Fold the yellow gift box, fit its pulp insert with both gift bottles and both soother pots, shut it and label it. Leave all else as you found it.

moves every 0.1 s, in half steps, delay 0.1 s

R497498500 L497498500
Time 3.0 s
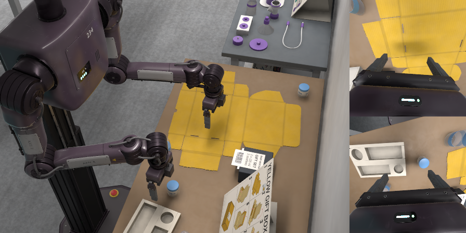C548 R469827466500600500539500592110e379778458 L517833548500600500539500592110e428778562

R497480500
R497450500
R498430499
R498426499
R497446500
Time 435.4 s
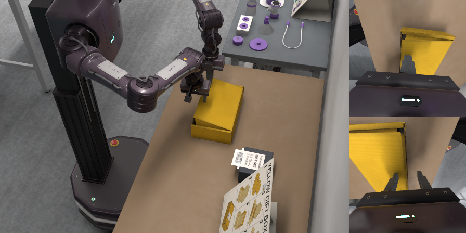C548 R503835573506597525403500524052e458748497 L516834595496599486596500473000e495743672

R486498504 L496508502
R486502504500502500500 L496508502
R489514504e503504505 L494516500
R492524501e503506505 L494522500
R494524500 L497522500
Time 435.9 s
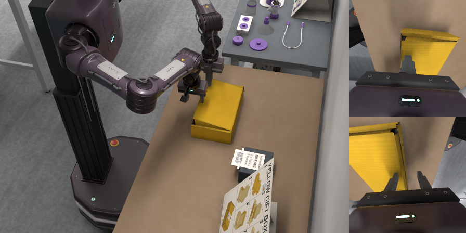C548 R500837574507597525404500528052e458748497 L515837596496599486596500472000e495745671

R494528500 L497524500
R496528499 L497526500
hold
hold
R494530500 L497528500
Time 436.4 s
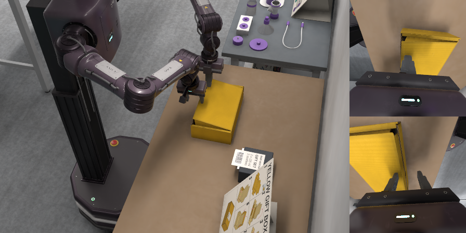C548 R500837574510596525404503528052e458749497 L515838596497599486596499472000e495746671

R494532500 L497530500
R494534500 L497532500
hold
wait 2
R492532501 L494530500
R489532501 L492530501
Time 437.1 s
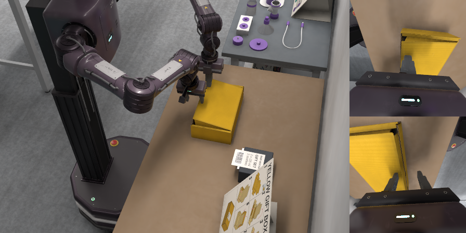C548 R500838574511596524404504528052e458749497 L515838596497599487596499473000e495746670

R487532502 L490530502
R485532502 L487530502
R483532504 L486530504
hold
hold
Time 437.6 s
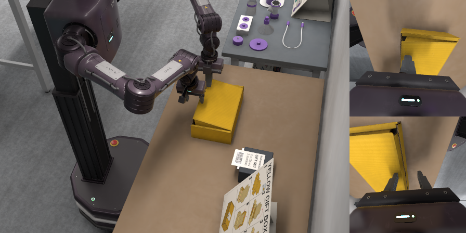C548 R500838574512596524404505529053e457749497 L515838596498599486596498473000e495746671

hold
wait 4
R487532502 L492520501
R490530502 L497510503500496506500
R492530501 L507490514502478501500
R493530499 L515472529503458497500
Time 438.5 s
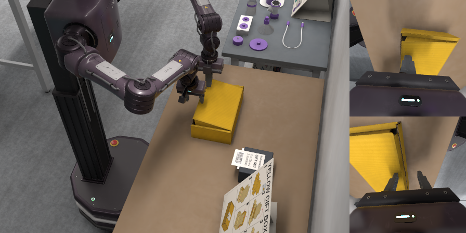C548 R500838574512596524404504529052e457749497 L515838596497599487596499474000e495746671

R492530501 L526472544502438494500
L532484549502426494500e489494533
L534494549504420493500e492496525
L537498543504420490500
L543508533503420487500
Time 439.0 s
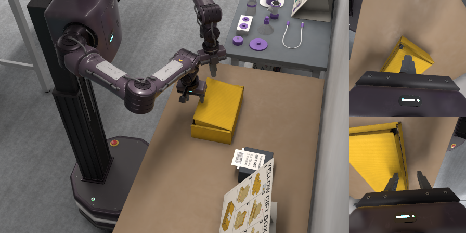C548 R500837574511596524404504528052e457749497 L522832607509599491595494532000e492744679

L548516521500422484500
L551522505500422482500
L554528499502424480500e515518447
L546540495500436482500e512522447
L537550498500450484500
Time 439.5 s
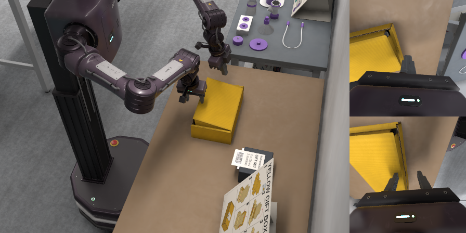C548 R500837574511596524404503528052e458749497 L535837611526596506546482587000e494749673

L518560500499470492500
L506560500
L502538501500500500500
L500512500
L500502500
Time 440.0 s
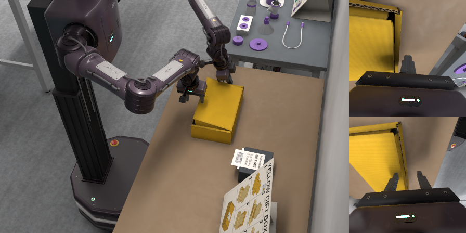C548 R500837574511596524404503528052e458749497 L540850611530595513522480596000e495756665

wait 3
L502502501
hold
L502502501
hold
hold
L503462503
L499426504499500502500e505458515
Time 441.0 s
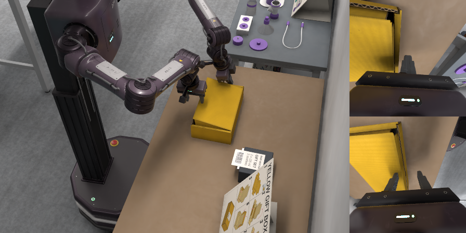C548 R500837574511596524404503528052e458749497 L540851611530595513522480595000e494757665

L480424498492500515500e505446515
L460442491488500529500e504448511
L448464486484502539500e502454507
L442484484482502542500e502464504
L441490483480500544500e500474503
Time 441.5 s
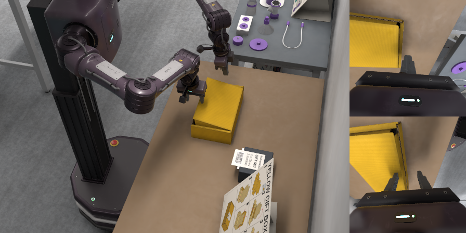C548 R500837574511596524404503528052e458749497 L533834609512599505525492596000e495744669

L442492481482502542500e501484498
L448506481485502535500e505492491
L455520482489500525500e504508493
L474526490494500513500e502514494
R492528501 L490524499
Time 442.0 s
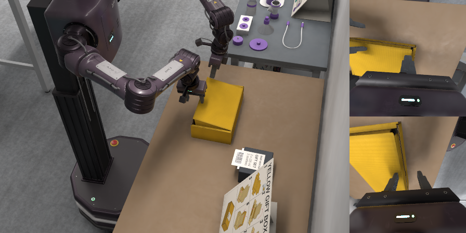C548 R500837574511596524404503528052e458749497 L518835604479597490525515596000e495740669

R492518501 L500520500
R493506499502502510492 L500518500
R494486492501516514500 L502518501
R496468480500534518477
R504466471501550520500
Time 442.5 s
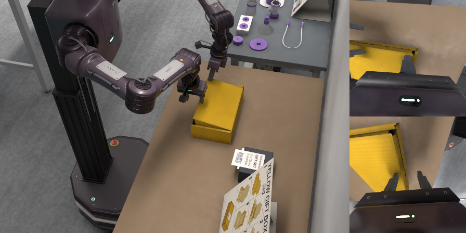C548 R500836574507597524406499533052e458749497 L517838604477597489524517596000e495742669

R505480467499562523464e494492492
R505490464499566526500
R506492463497566524486e498492496
R503494463497566524500e500484497
R503494466497566524494e497476497
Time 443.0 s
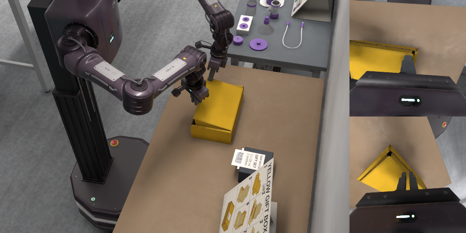C548 R501831564500598521441483579006e456746494 L517838604477597489524517596000e496742669

R502498467496566523500e500472500
R501504469495566524500e503486503
R502508470495566524500
R501512472494562522500
R500522479495548517500
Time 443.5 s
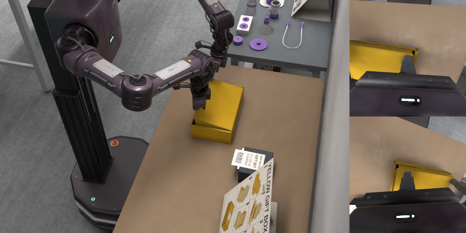C548 R501830555490597520504480598000e456743494 L517838604477597489524517596000e496742669

R499530486497532513500
R500520494
R501506498499504502500
R502500501
hold
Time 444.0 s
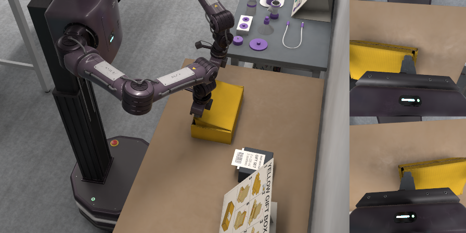C548 R501835552486597521531484594000e456746494 L517838604477597489524516596000e496742669

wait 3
R502502501
hold
R500500500
hold
hold
R500500500500500500540
hold
hold
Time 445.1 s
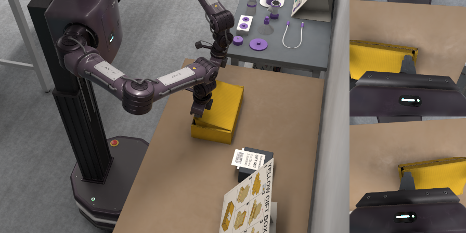C548 R501835552486597521531484594000e456747494 L517838604477597489524516596000e496742669

hold
hold
hold
hold
hold
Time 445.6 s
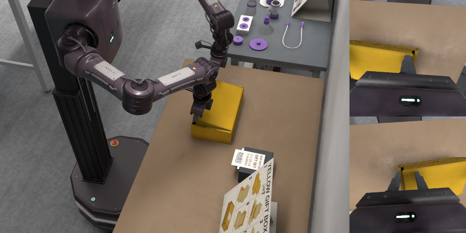C548 R501835552486597521531484594040e456747494 L517838604477597489524517596000e496742669

R497500503500500497500
R493498505498500490500
R489498506498500485500
R489498506496500483500
R489496506496500483500
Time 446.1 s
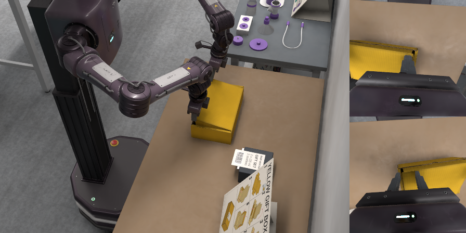C548 R500835553494598519530483594040e453747491 L517838604477597489524517596000e496742669

R489496506496500483500
R492502506498500487500
R496512505
R499516504
R503510505
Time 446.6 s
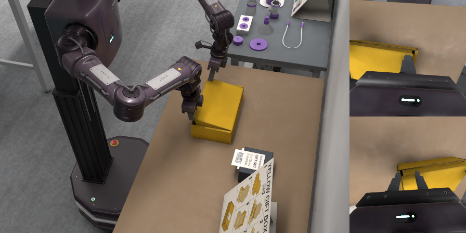C548 R498836554505598517528482594040e450747488 L517838604477597489524516596000e496742669

R503504505e508496507
R500504503
R500506503 L499512502
R500508503 L502504501
R499506502 L506494508497512495500
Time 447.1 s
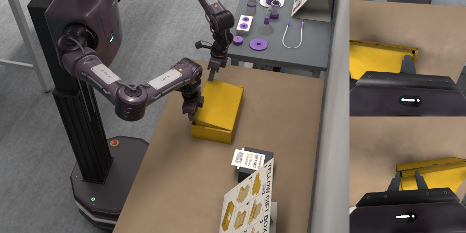C548 R498838555504598517528482594040e451748489 L517837604477597489524516596000e496742669

R499506502 L511486521489534485500
L515486529484554478500
L516492530481564476500
L514502526480570474500e486486541
L511508521480572474500e486486538
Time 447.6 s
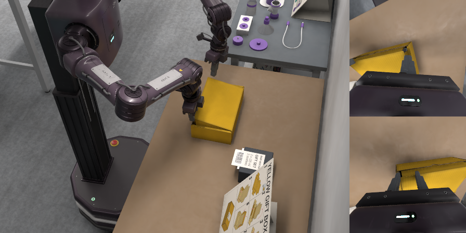C548 R498838555505598517527482594040e450748488 L521835610487598485565520574000e493738677

L508510512483574477500e490490526
L505514507486574480500e496494507
L501518498487574481500e501494498
L497522495489574482500
L495526490492562485500
